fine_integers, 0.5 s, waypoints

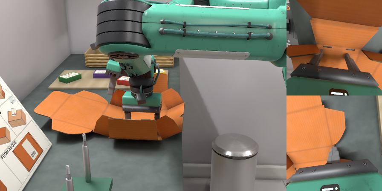R 700 -82 69, 24 5 -97, 19 -98 -1, 0. L 525 85 15, 0 0 -100, 99 13 0, 75. Base. Camera 194 1019 518, 31 -88 -36, -95 -32 -3
69964,-8154,6949,-30723,-2963,-3879,0,52490,8462,1493,-20685,-23611,-53,7457,0,0,0

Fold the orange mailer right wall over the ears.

64531,-9193,8217,-30556,-2957,-4629,66,52394,8606,402,-20640,-23588,-82,7521,-4,-2,-1
